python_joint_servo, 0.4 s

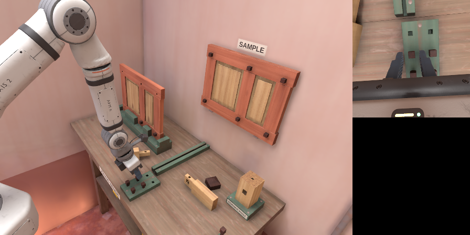R joints 27 48 125 8 -12 -2, 481 -226 841, 28 -18 -94, -55 -84 0, 30. Torso joints 608. Base. Camera -95 -546 1503, 82 24 -52, 31 -95 5
arm.servo_j([0.479, 0.844, 2.181, 0.134, -0.217, -0.037])
arm.gripper.move(0.030)
torso.move(0.608)
base.move(0.000, 0.000, 0.000)

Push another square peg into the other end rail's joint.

arm.servo_j([0.483, 0.890, 2.164, 0.107, -0.247, -0.017])
